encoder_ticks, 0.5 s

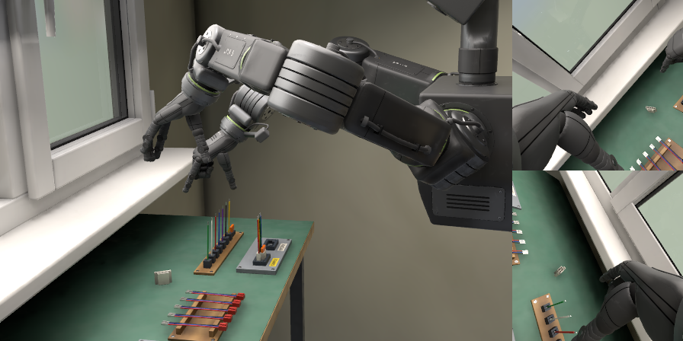R joints 109 18 -108 94 72 -52 47, 566 42 177, 11 -9 -99, 79 61 4, 61, tips 13 -11 103, 13 89 104, 5 37 63, -9 34 56, -18 33 50. L joints 140 60 -122 114 88 -68 53, 509 254 293, 0 0 -100, -100 0 0, 81, tips 13 10 103, 18 -89 104, 3 -90 105, -11 -90 102, -24 -88 86. Torso joints 660. Base. Camera -51 1232 546, 38 -89 -24, -92 -39 -3
3284,2247,819,3119,2873,1461,2585,61,13,-11,103,13,89,104,5,37,63,-9,34,56,-18,33,50,3643,2728,659,3343,3046,1269,2647,81,13,10,103,18,-89,104,3,-90,105,-11,-90,102,-24,-88,86,660,0,0,2048

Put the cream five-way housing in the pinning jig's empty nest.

3230,2172,810,3042,2832,1478,2607,44,13,2,99,13,76,98,5,36,63,-9,34,56,-18,32,51,3643,2728,659,3343,3046,1269,2647,81,13,10,103,18,-89,104,3,-90,105,-11,-90,102,-24,-88,86,660,0,0,2048
